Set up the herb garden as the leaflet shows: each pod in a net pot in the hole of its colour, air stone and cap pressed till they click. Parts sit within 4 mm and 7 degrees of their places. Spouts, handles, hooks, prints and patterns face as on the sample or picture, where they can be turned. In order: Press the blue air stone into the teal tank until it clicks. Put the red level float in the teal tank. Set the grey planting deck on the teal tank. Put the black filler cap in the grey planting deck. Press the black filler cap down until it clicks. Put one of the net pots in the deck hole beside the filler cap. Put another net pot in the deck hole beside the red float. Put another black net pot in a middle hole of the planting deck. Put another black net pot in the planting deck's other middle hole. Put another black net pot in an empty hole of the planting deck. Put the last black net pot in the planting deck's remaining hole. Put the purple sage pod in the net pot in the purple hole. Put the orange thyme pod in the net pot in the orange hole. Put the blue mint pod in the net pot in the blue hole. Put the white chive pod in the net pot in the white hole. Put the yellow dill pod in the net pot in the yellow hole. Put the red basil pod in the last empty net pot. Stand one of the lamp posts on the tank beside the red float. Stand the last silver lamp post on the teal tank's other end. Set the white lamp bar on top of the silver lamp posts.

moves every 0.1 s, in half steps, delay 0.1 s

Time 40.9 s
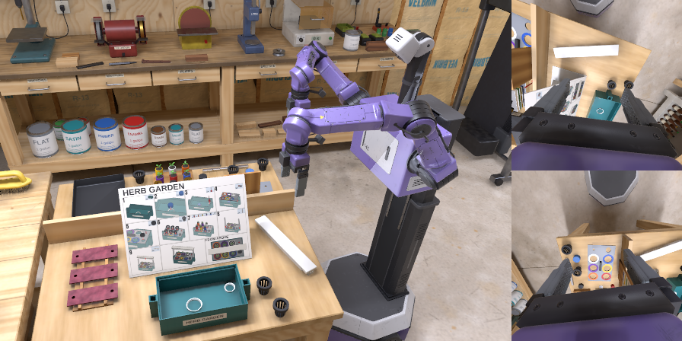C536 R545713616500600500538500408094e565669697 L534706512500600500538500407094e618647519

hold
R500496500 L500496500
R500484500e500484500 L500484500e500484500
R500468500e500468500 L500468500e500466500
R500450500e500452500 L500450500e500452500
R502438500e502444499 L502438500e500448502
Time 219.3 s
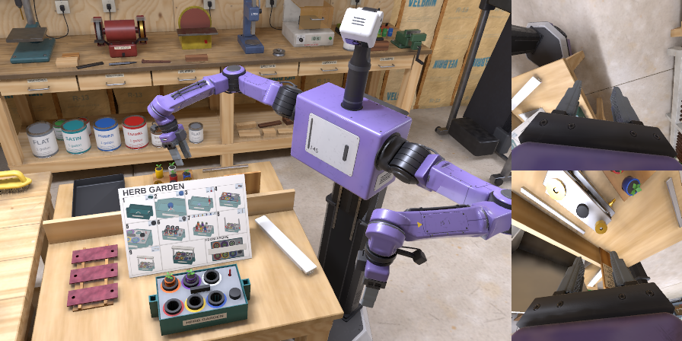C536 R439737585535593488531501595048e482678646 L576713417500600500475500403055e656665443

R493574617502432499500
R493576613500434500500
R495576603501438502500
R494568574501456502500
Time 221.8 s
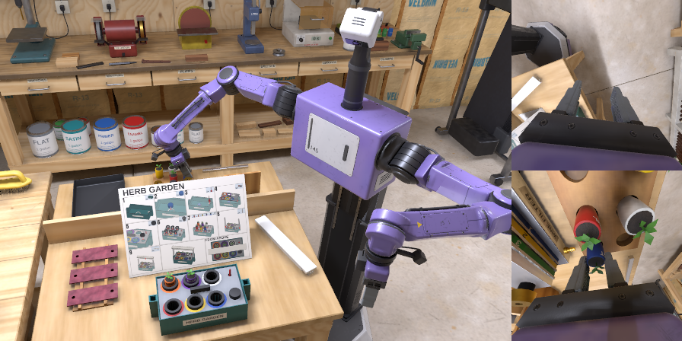C536 R437775613536593510475500597030e479679642 L576713417500600500475500403055e656665443

R500496500
R500476500
R499450498
R500422500
R502404499e534508534
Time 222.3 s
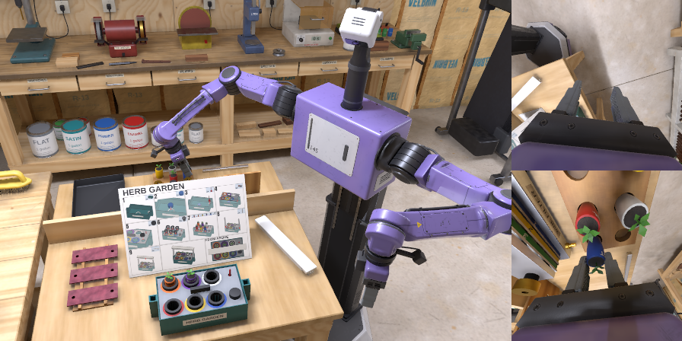C536 R437772613536593510475500597030e481679644 L576713417500600500475500403055e656665443

R502396492500504500500
R507396480499512498500
R513404449501528497500
R522414420501544497500
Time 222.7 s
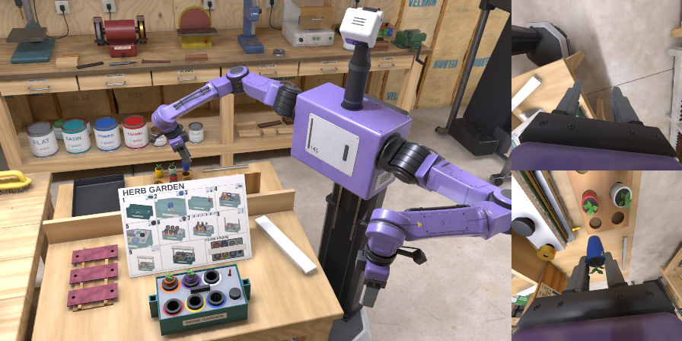C536 R438752610536593507479500598030e487681649 L576713417500600500475500403055e656665443

R529420398502554499500
R529424391499560498500
R531424390499560498500
R529426391499562498500
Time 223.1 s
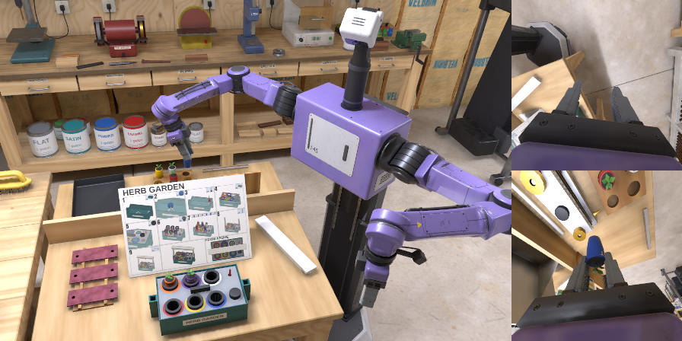C536 R442738593537593496512500599030e487680649 L576713417500600500475500403055e656665443

R529426391499562498500
R529426391499562498500
R528424389499560498500
R527424390499560498500
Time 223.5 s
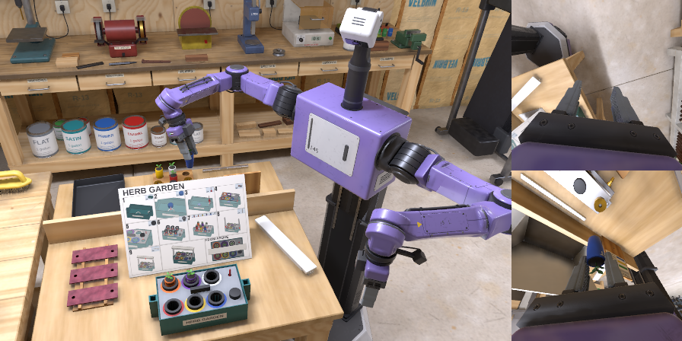C536 R448724574532593482548500588030e485678648 L576713417500600500475500403055e656665443

R525424391499560498500
R526426393500560500500
R526428393500562500500
R527434390498564501500
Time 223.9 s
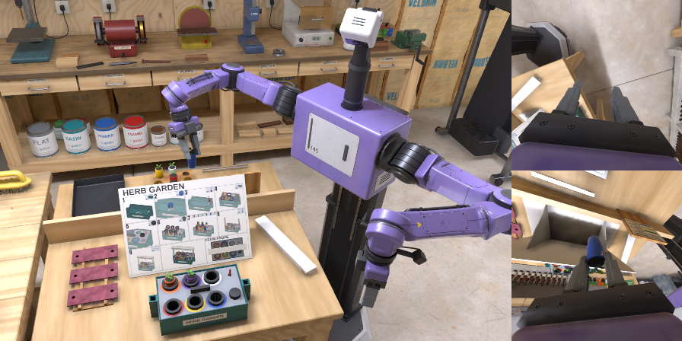C536 R452712556525593473573500568030e480675643 L576713417500600500475500403055e656665443

R528446384497566499500
R528460380497568499500
R528478376499570498500
R527494374500570500500
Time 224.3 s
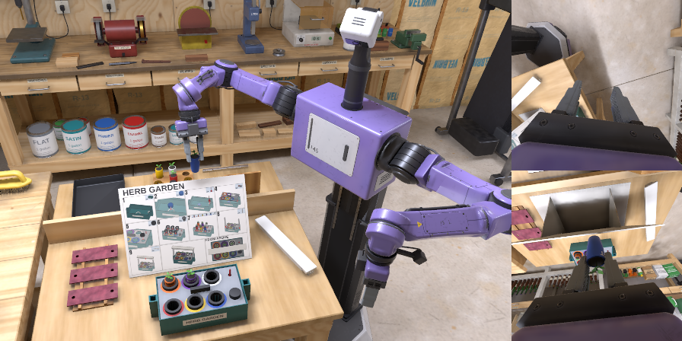C536 R457702533511593464596500528030e473668634 L576713417500600500475500403055e656665443

R528516376498568501500
R528530380498568501500e467460397
R528546384498564501500
R526556388498562501500
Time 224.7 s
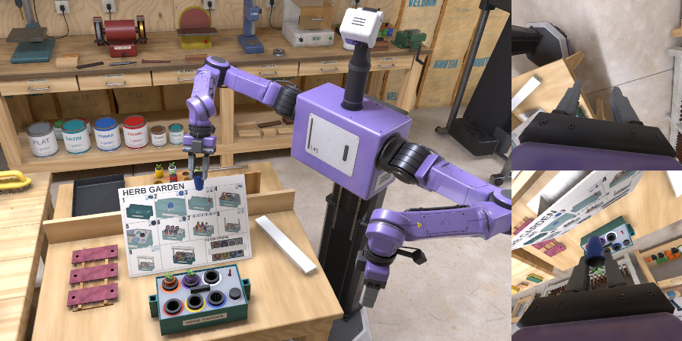C536 R462704511495593464599500486030e466659618 L576713417500600500475500403055e656665443

R525562391498562501500
R526564393498562501500e498474362
R526564393498562501500e509480354
R526564393498560501500e521488350
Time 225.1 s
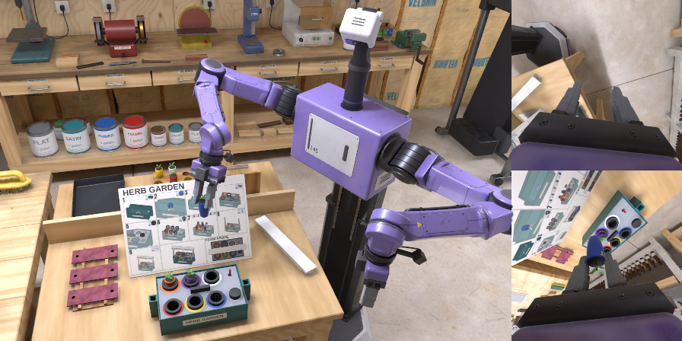C536 R466713494483593467589500454030e464653595 L576713417500600500475500403055e656665443

R526564393498560501500e535494347
R527564394500560500500e549504348
R528564396501560502500e562520350
R526564397499560503500e574534355
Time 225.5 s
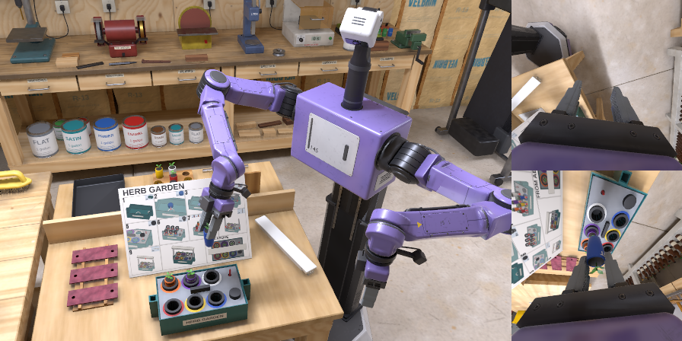C536 R472726473471593477563500422030e469652568 L576713417500600500475500403055e656664443

R525566400499558503500e582550367
R523568408498554501500
R518562436498538501500
R509552466498520501500
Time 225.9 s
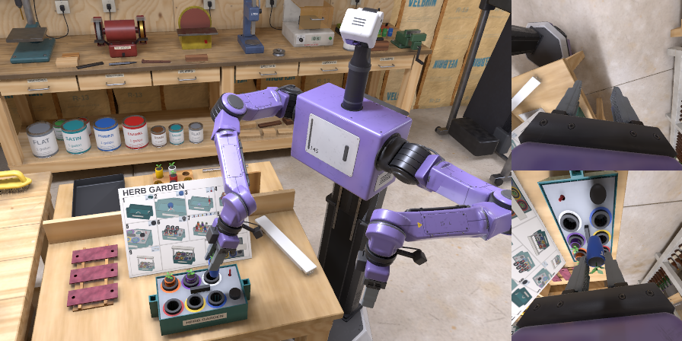C536 R476736457465593488535501406030e483659543 L576713417500600500475500403055e656665443

R500536488499508503500
R496520497
hold
hold
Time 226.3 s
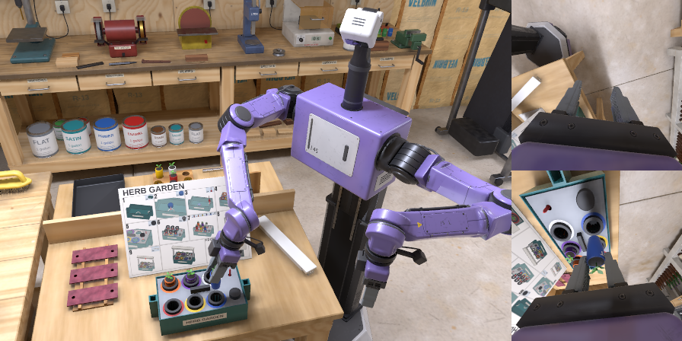C536 R478744452463593490526500403030e489665536 L576713417500600500475500403055e656665443

hold
R501522502
R503544501499500498500
R503564501e503540494
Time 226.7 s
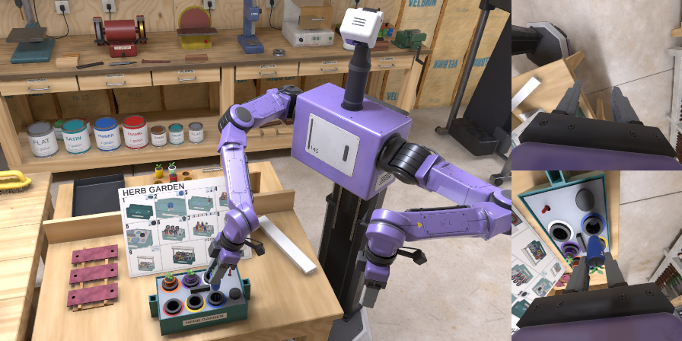C536 R478746452463593490526500404030e489666536 L576713417500600500475500403055e656665443

R500568500e504548491
R500562500
R500550500
R500542500
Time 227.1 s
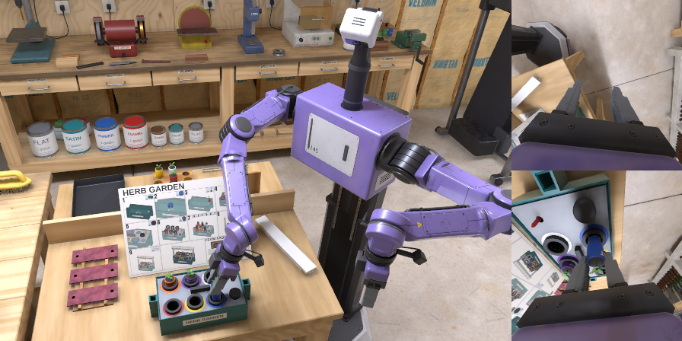C536 R478757452464593490526500403030e490673535 L576713417500600500475500403055e656665443

R501540502
R501536502
R500530500
R500518500
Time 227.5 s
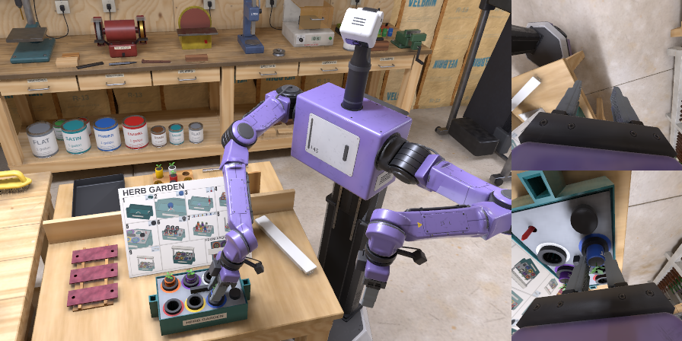C536 R478764452464593490526500403030e492678534 L576713417500600500475500403055e656665443

hold
hold
R500500500500500500513
hold
